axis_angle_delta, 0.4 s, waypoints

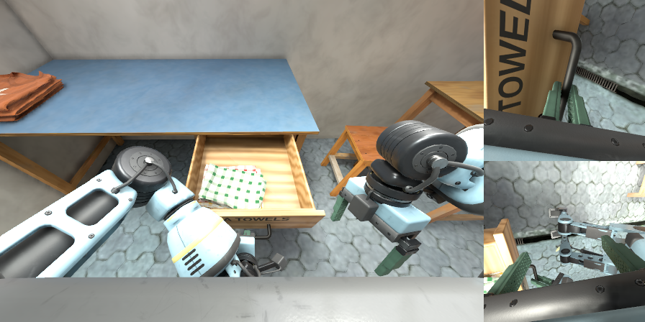R 288 -241 885, -38 6 -92, -91 -20 36, 110. L 335 -17 698, 68 -8 -73, -73 -1 -69, 12. Base. Head 0 52. Camera 206 0 1251, 62 0 -78, 0 -100 0

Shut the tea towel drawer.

right position: 0.0 0.0 0.0
left position: 15.8 0.0 0.1; rotation: 0.78 -0.20 -0.60 0.5; gripper: 0.0
base: 0.0 0.0 0.0
head: -0.1 -0.1
